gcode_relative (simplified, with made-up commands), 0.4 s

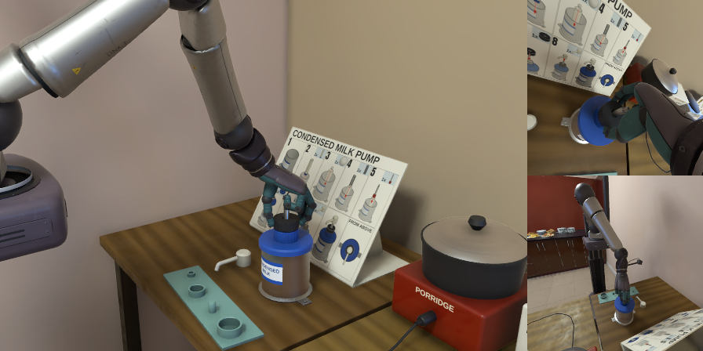R 616 4 169, 0 0 -100, 93 -37 0, 49, tips 15 15 124, 24 79 125, 6 79 125, -10 40 60, -21 39 54. Base. Camera -54 -857 644, 55 77 -33, 81 -58 0

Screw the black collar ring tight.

G91 G1 X0.4 Y-0.6 Z-0.4 A0.1 B0.1 C-32.7 S34.4
M100 (ring) 0.4 0.4 -1.4
M100 (little) -0.5 1.3 -2.3
